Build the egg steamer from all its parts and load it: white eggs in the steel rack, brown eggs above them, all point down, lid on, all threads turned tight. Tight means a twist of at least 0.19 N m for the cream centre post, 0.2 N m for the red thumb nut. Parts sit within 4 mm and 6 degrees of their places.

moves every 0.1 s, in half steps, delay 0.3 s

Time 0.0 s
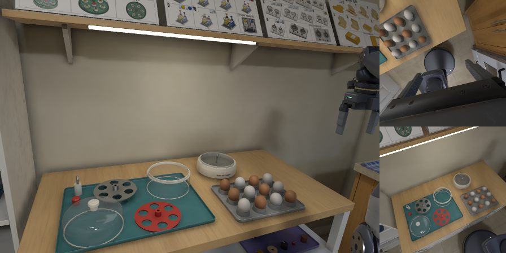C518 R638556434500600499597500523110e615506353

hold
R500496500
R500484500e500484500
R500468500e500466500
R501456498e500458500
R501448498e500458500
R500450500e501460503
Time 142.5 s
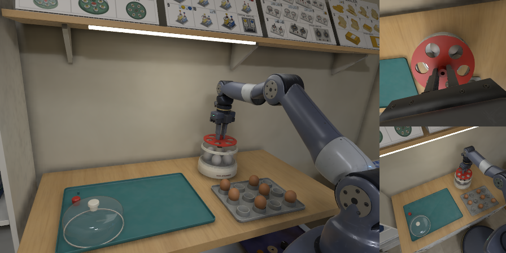C518 R542597512499600500584501555021e576524435

hold
R501508498
R501516498
R501522498
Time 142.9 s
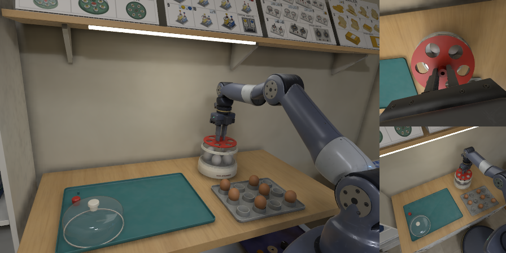C518 R542598512499600500584501555021e575524435

R501522498
R501522498
R501516498
R501508498
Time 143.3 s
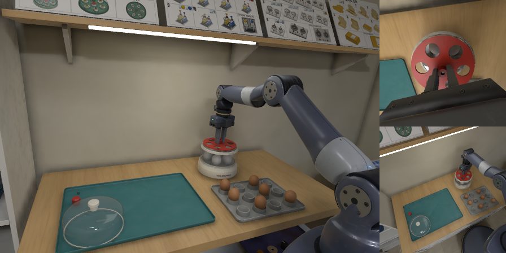C518 R542602512499600500584501555021e575525436

hold
hold
R501498498500500500515
hold
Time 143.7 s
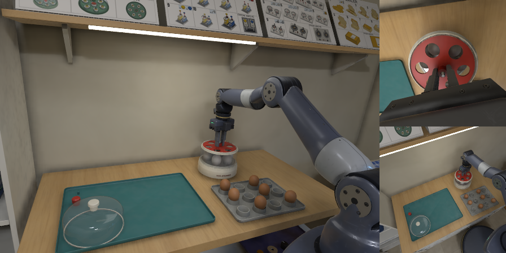C518 R542605512499600500584501555021e575526436

hold
hold
R503484499
R503458499
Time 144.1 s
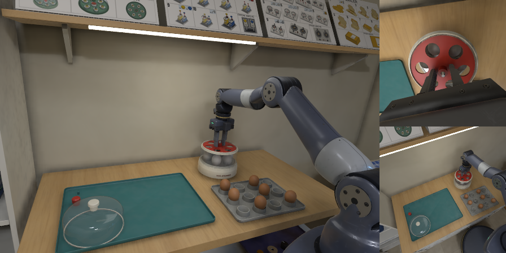C518 R542605512499600500584501555036e575526436

R501440498
R502442497
R502460497
R501482498
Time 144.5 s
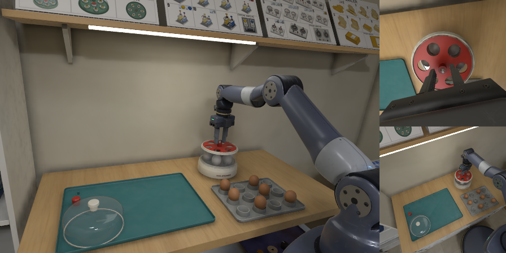C518 R542600512499600500584501555036e575525436

hold
R501500498
hold
B501503500
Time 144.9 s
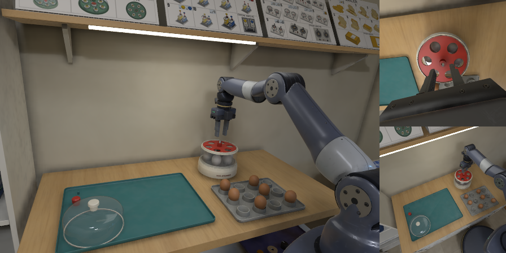C518 R542593512499600500584501555036e576523435

B503511501
B506522503
B509533504
B512542505
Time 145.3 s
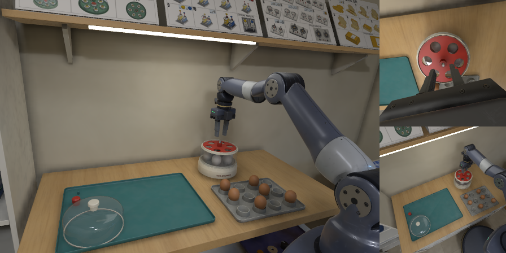C518 R541593512499600500584501555036e575523434

B514550505
B516557506
B517562507
B517563507
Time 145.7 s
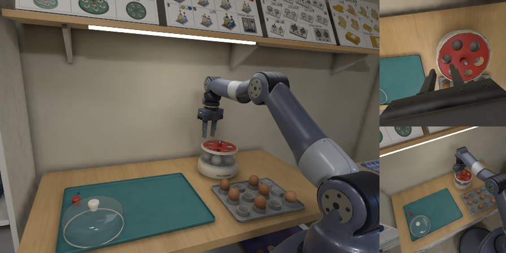C518 R524593505499600500583501556036e562523429

B517562507
B516558507
B515553506
B513547505
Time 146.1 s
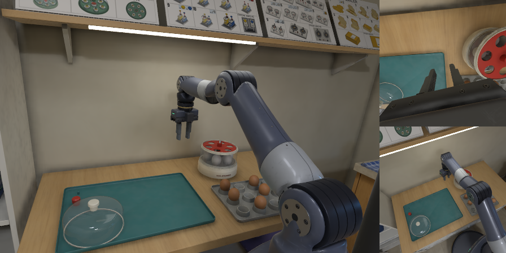C518 R495593492499600500582501558036e535523417

B511538504
B508527503
B504515502
hold
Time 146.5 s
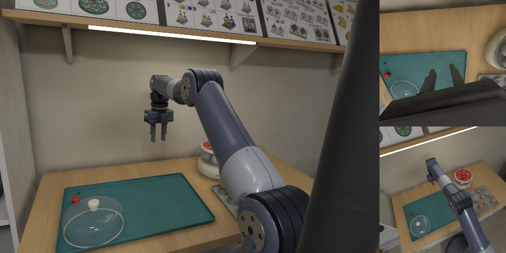C518 R471593481500600500581500559036e511523407

hold
hold
hold
hold
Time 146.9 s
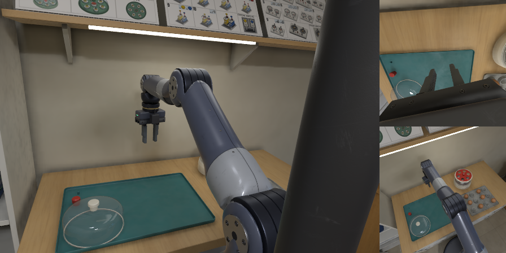C518 R465593478500600500580500559036e504523403

hold
R478512478
R453526457502500501500
R437532441
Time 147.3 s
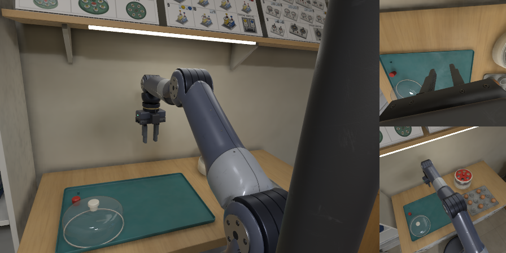C518 R465593478499600500580501559036e504523403

R435534437503500502506
R432536438
R432536438501498503500
R429538436501498503500
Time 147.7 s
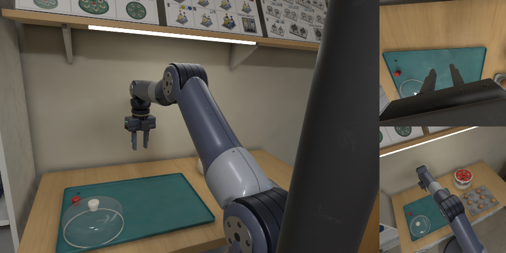C518 R455599469499600501580500560036e500520399

R431536435503500502500
R430538434503500502500
R430536437
R429540436501498503500
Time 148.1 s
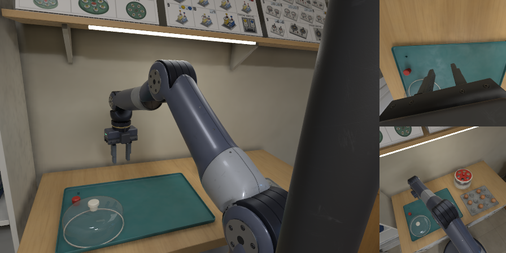C518 R440607455498600502580500560042e492518393

R432538438
R435540437503500502500
R437540441
R449540452
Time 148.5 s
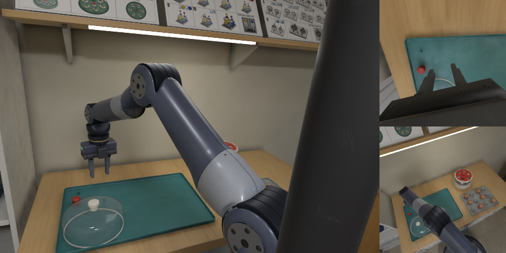C518 R424616441497600504580500561042e483521387

R463534467501500503500
R483520481
R497506494
hold
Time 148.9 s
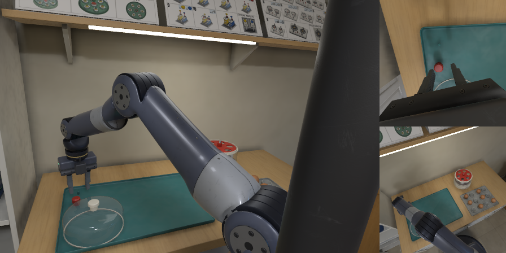C518 R412625430497600506580499560042e475526382

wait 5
R504498500
hold
hold
hold
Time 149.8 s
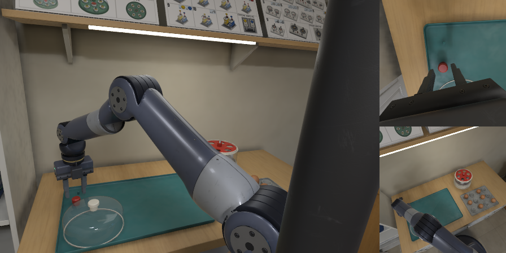C518 R410627428496600506580500560042e473527381

R501512498500498500500
R501526498
R501530498
R500522500
